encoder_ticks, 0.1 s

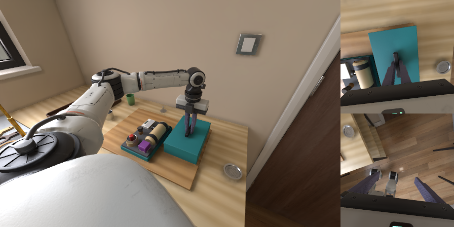R joints 114 45 -87 122 -65 98 -101, 336 -160 1002, 0 0 -100, 0 -100 0, 128. L joints 86 65 -86 90 88 -90 52, 481 411 851, 1 0 -100, 47 -88 0, 15. Torso joints 291. Base. Head 54 34. Camera 122 72 1278, 48 67 -57, 81 -58 0
3346,2562,1060,3436,1312,3161,899,128,3032,2793,1067,3067,3054,1021,2637,15,291,0,0,2048,2665,2440

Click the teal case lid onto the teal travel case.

3346,2563,1060,3436,1312,3161,899,128,3060,2794,1087,3067,3066,976,2637,8,291,0,0,2048,2663,2440
